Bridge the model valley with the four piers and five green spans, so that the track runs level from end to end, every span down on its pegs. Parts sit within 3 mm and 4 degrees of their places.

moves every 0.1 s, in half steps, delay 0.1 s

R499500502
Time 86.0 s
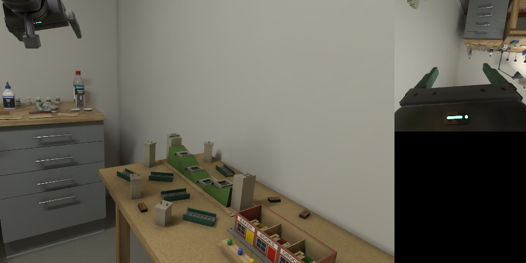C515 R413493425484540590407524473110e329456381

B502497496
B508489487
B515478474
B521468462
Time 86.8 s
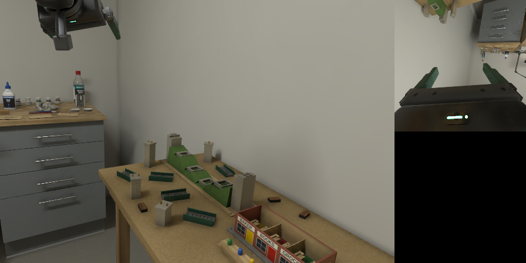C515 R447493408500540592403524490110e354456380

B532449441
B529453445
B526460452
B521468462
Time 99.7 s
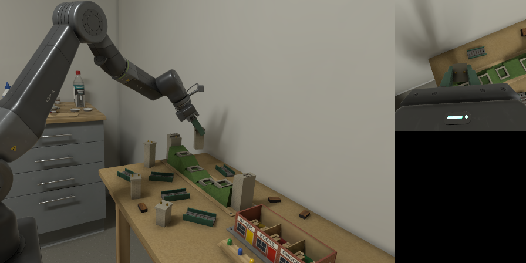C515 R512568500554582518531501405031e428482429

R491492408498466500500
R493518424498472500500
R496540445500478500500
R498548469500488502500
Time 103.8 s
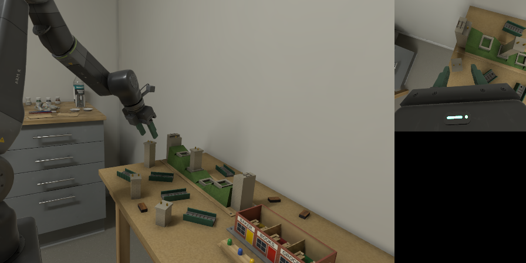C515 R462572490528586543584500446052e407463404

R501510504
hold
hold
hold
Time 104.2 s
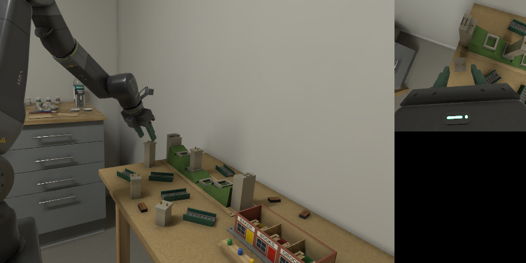C515 R461574491527586544585500448052e408464406

R501510504
R504522511
R508534515
R511540518
R510534516
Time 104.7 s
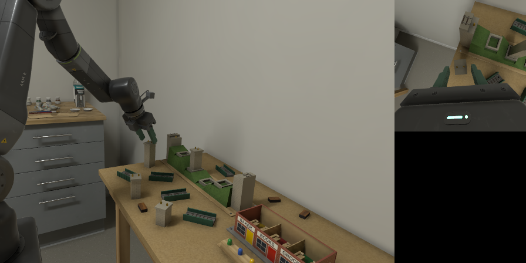C515 R462579494527586544585500448052e409466411

R505522509500500500460
R502508502500498500460
R502502498500500500460
hold
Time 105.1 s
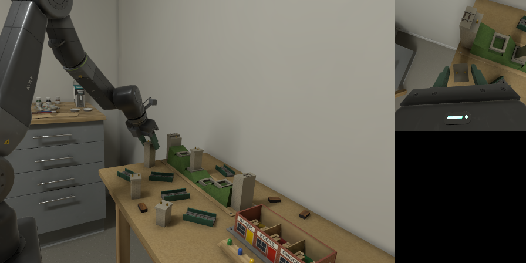C515 R464584496526586544585500448052e412469416

R500500498500500498460
R498498498500500498469
R498500498500500500500
hold
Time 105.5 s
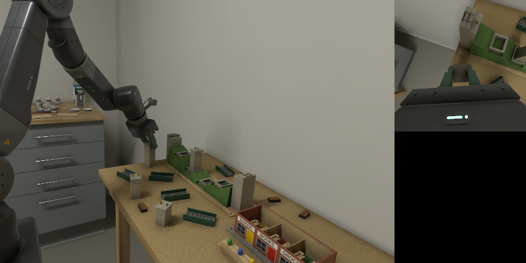C515 R464585496527586544585500448031e412469417

hold
hold
hold
R500488498
R501476496
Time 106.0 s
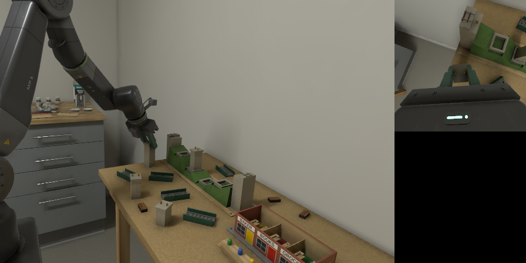C515 R464585496527586544585500448031e412469417

R510468489502502500500
R523468479502506500500
R544472460500512500500
R565476445500516500500
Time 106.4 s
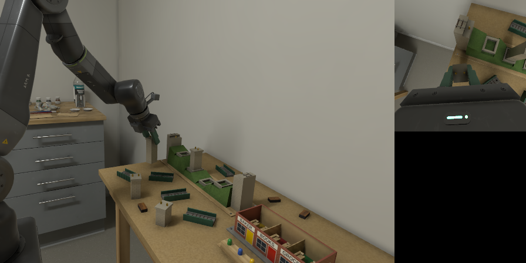C515 R466579494528586544584500446031e411467412

R576480437500520500500
R578484435500520500500
R579486433500520498500
R579488433498520498500
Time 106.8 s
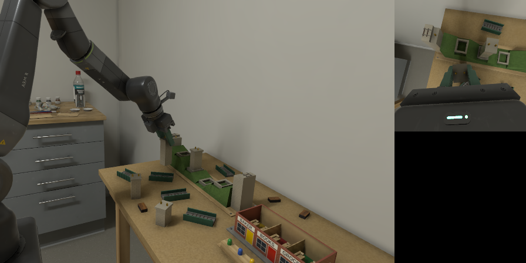C515 R484575480534586539575501434031e415465406

R578490435498520500500
R582492437500522500500
R585496442500520500500
R586502452500518498500
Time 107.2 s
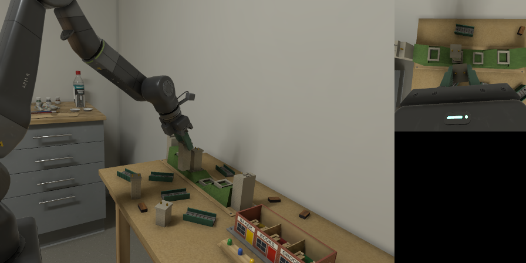C515 R502573466539586533564500423031e421465402

R581508470500514498500
R570512488500510500500
R550514501500506500500
R527514508
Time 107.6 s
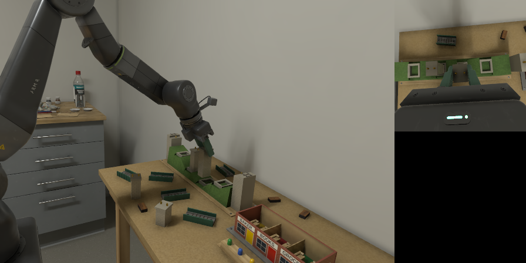C515 R519575461542586529556501417031e431469404

R511508506
R502504500
hold
hold
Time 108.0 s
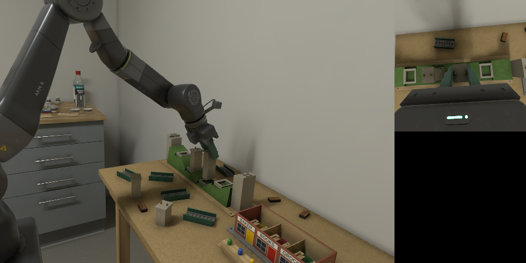C515 R522578462543586529556500417031e434472407

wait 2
R498506500
R498516500
R498520500502500500500
R498518498
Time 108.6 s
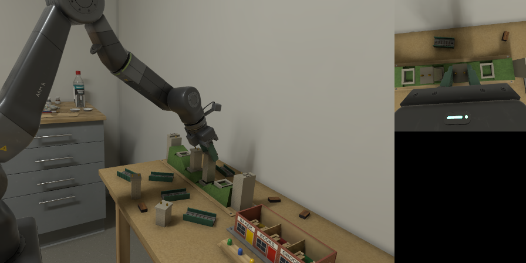C515 R522580462543586529556501417031e435472407

R498516498
R498512500
R498506500
hold
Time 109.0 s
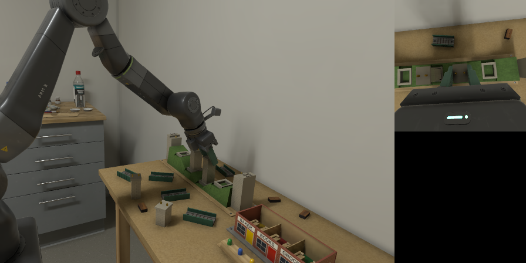C515 R522583462542586530556501417031e436473409

hold
R500502498500500500521
R498500498
hold
R498498498
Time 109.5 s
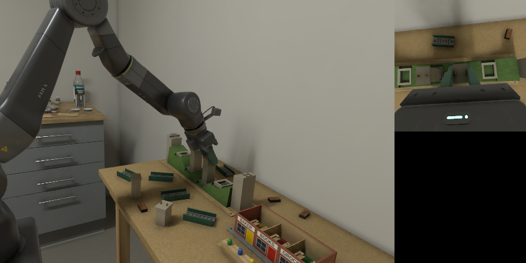C515 R522583462542586530556501417031e436473409

R500484500
R498468498
R492450489500498500500
R486440474500494500500
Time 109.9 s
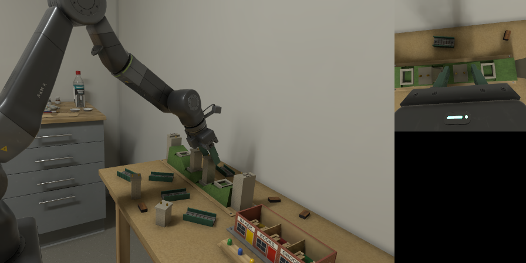C515 R522580462542586530556501417052e435472407

R473450449500488500500
R463472426500482498500
R456492415500478498500
R453508410500478500500
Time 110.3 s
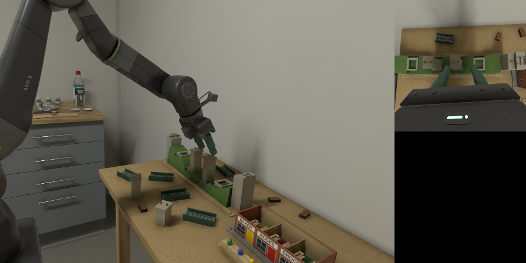C515 R517570452540585533563501422052e427465397

R451516410500478500500
R451520410500476498500
R451522410500476498500
R451522410500476500500
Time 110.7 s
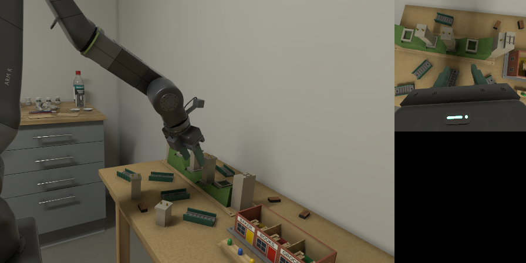C515 R506573432535584541575500434052e421461385

R451522410500476500500
R453524410500476500500
R454524414500478500500
R459522423500480500500
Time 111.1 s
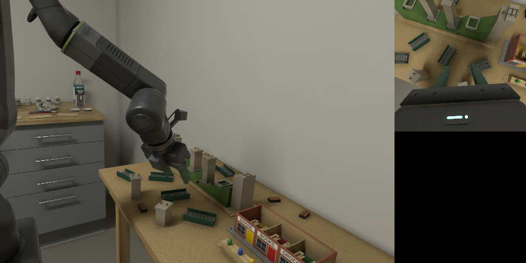C515 R496579412528584547586500449052e418459376

R466520440500482498500
R476518458500488498500
R487516478498494500500
R497516495498496502500
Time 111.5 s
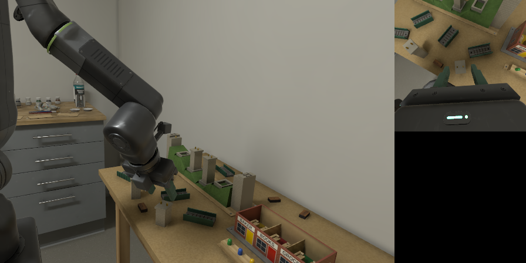C515 R488583398523583551591500460052e419459372

R500512502
hold
R500500502
hold
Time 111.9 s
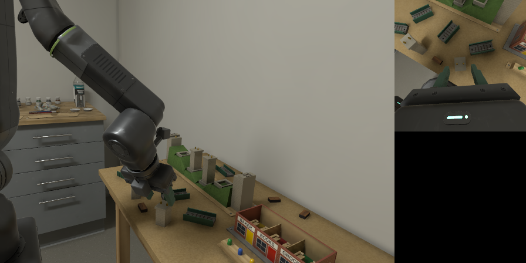C515 R488586397521584551592500461052e421460372

hold
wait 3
R498500502
hold
hold
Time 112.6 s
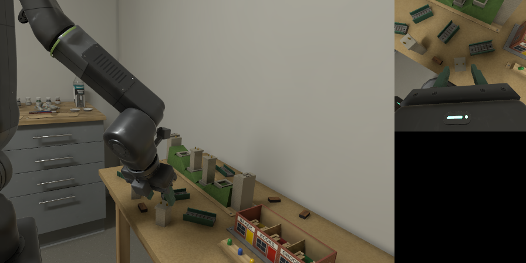C515 R488586398521584550592500461052e421460372

hold
R501510506
R502522514
R507534521
R509540524
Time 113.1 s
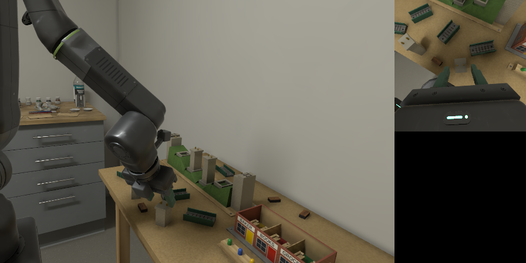C515 R488588399521584550592500461052e424461373

R507534519
R502520510500500498460
R499510506500500498460
R497504504500500500460
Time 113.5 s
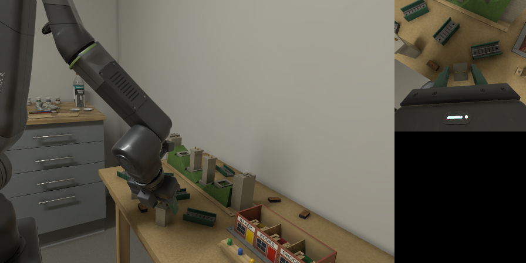C515 R490595403521584550592500461052e432463375

hold
R500500500500500500460
R500500500500500500490
R500500500500500500490
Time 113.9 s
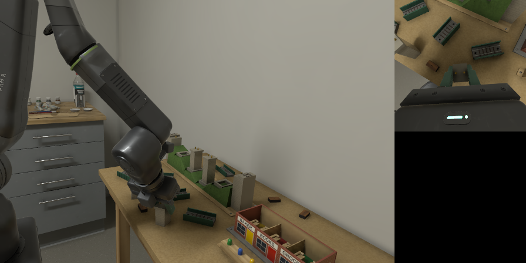C515 R490596404521584550592500461031e433464376

R498500500500500500490
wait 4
R498488500
R500474502
R500464516500504500500
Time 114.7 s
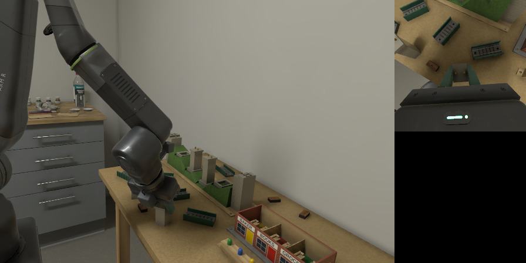C515 R490595404521584550592500461031e432463376

R501462535500508500500
R505460561500510500500
R508458584500514498500
R508460596500516498500
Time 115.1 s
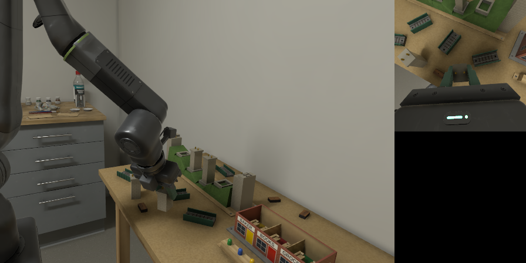C515 R491588409523584549591500457031e423461378

R508462598502518500500
R508466596502518500500
R508466594500518500500
R509468592500518500500
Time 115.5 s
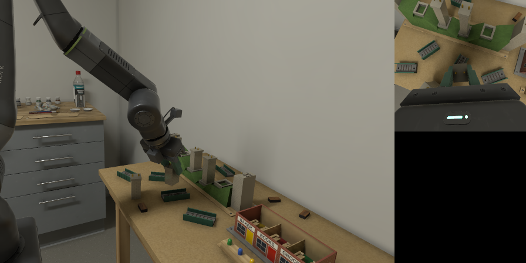C515 R493579433530584546584500445031e417460384

R509468590502518498500
R507468592502518498500
R506468596502518500500
R508466596502518500500
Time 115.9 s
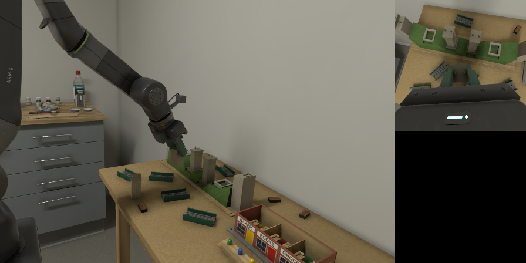C515 R495572453536584541576499435031e416461391

R510468597500518500500
R508470596500518500500
R508476598502518500500
R508492594502518498500
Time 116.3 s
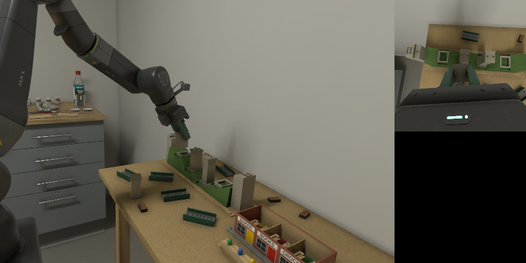C515 R497565475541584536566499425031e417464402

R507512588502516498500
R506536568502512500500
R504554541500508500500
R501552518
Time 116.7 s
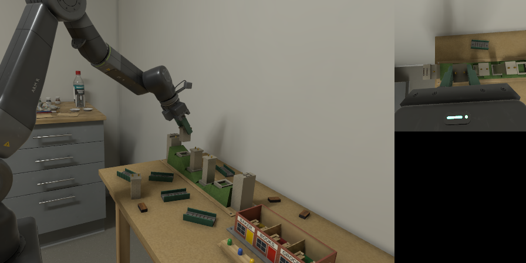C515 R498568495545584531557500418031e421471416

R497540504
R498522498502500500500
R501508496
hold
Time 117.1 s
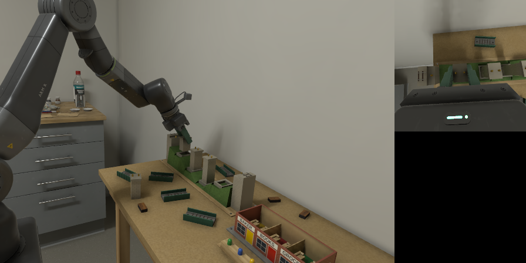C515 R499577498546583530556500417031e424475422

hold
R498498498
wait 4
R501496496
hold
hold
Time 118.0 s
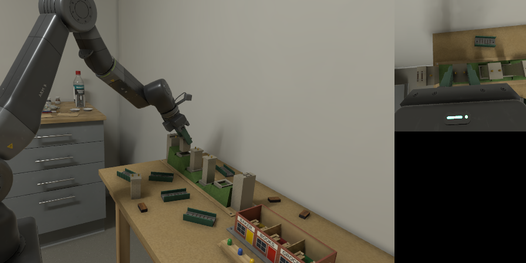C515 R499578497546584530556500417031e424475422

hold
R498504498502502500500
R496512497504502503500
R498518498
R499520496
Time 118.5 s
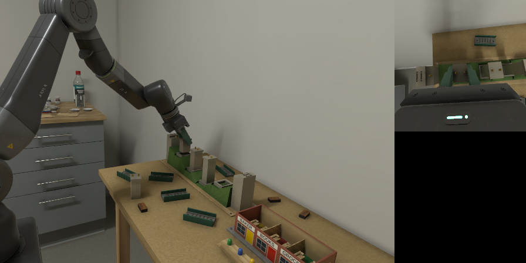C515 R499579497545584531555501416031e424476422

R499518496
R498516498
hold
hold
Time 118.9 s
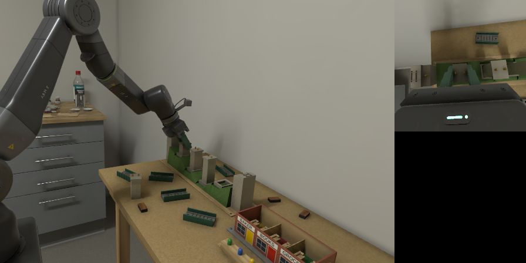C515 R499583497545583531555502416031e425477424

R500502498500502500529
R500500498
R498500498500500500500
R498498498
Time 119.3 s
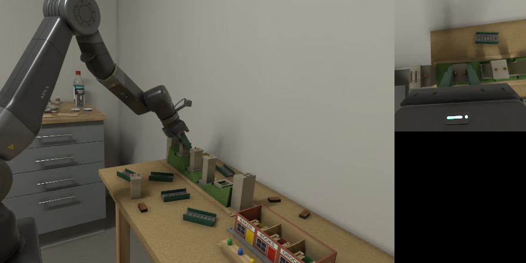C515 R499583497545583531554502416031e425477424

R500484498
R499468496
R492454485
R482446471500502500500
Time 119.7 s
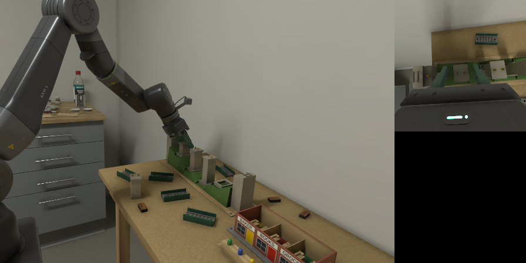C515 R499580497545583531554502416060e425476423

R467456447500508500500
R455474425500510500500
R446490411500510500500
R445502409498510500500
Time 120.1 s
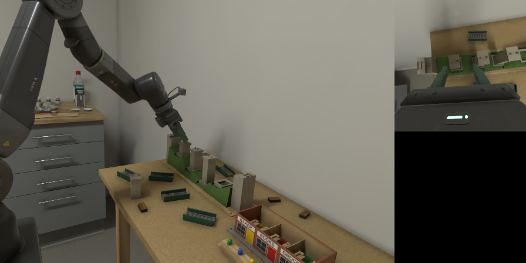C515 R492571486547583529551502414060e418468412

R447510409498510500500
R447514409500510500500
R445514409500512502500
R445514409498512502500
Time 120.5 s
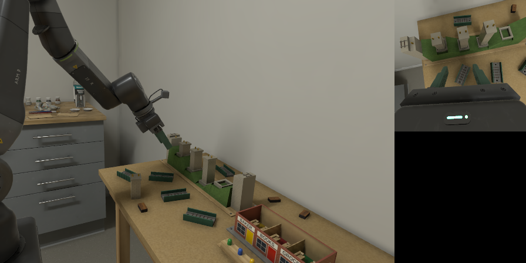C515 R480573466549583525544501410060e410462399

R446514411498510500500
R446516411498510500500
R450516414498510502500
R455516423500510502500
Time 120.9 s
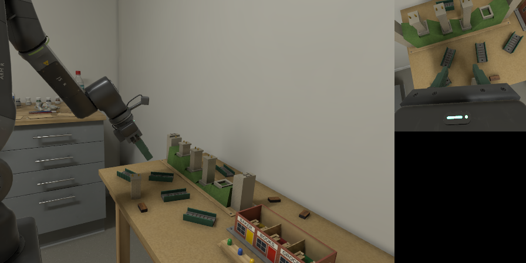C515 R468576447551584520536500407060e404458387

R465514438500508500500
R475514454498506500500
R489516476
R501516492
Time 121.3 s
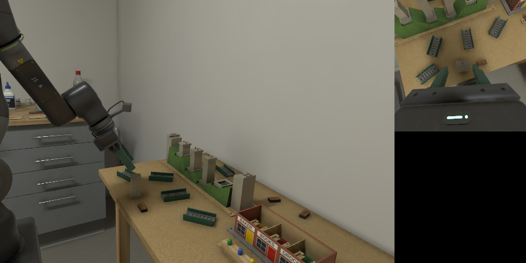C515 R460579433552584517530500405060e400457379

R504512499
hold
R502500500
hold
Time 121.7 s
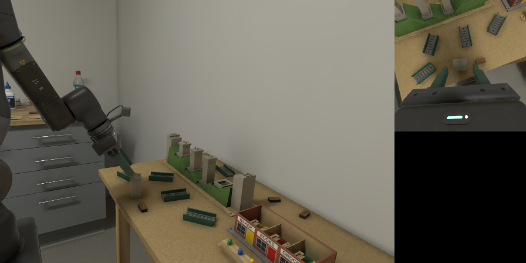C515 R460582432552584516530500405060e401457381

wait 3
R500500500
hold
R500502500
hold
R500500500
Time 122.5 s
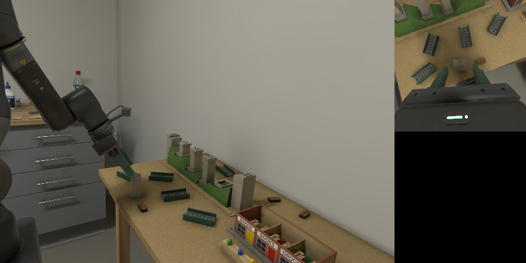C515 R460582432552584516530500405060e402457381

hold
R502500500
R506510501
R512520504
R519534507
